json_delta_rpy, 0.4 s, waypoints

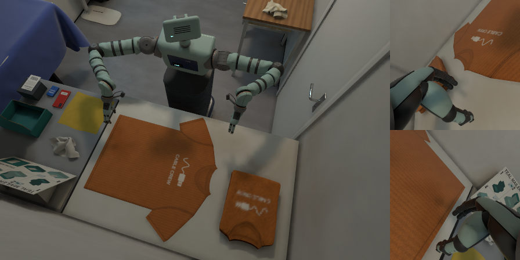R 565 -308 126, 0 0 -100, 100 0 0, 59, tips 13 4 105, 18 75 106, 3 77 105. L 441 384 170, -1 0 -100, -100 0 1, 58, tips 13 -5 105, 18 -75 106, 4 -76 105. Base. Camera 1034 333 1315, -40 -11 -91, -28 96 1

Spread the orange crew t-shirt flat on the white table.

{"right": {"position": {"x": 7.0, "y": -0.8, "z": -25.8}, "rotation": {"roll": 0.0, "pitch": -0.1, "yaw": 0.0}, "grip": 0.62, "thumb": {"thumb_x": -0.6, "thumb_y": 2.8, "thumb_z": 0.4}, "index": {"index_x": 0.0, "index_y": -3.4, "index_z": 0.1}, "middle": {"middle_x": 0.0, "middle_y": -5.0, "middle_z": -0.1}}, "left": {"position": {"x": 67.3, "y": -37.6, "z": -46.8}, "rotation": {"roll": -0.2, "pitch": -0.7, "yaw": 0.0}, "grip": 0.62, "thumb": {"thumb_x": -0.6, "thumb_y": -2.9, "thumb_z": -0.1}, "index": {"index_x": 0.0, "index_y": 3.4, "index_z": 0.1}, "middle": {"middle_x": 0.0, "middle_y": 5.0, "middle_z": -0.1}}, "base": {"forward": -0.1, "left": 0.1, "turn_left": 0.0}}
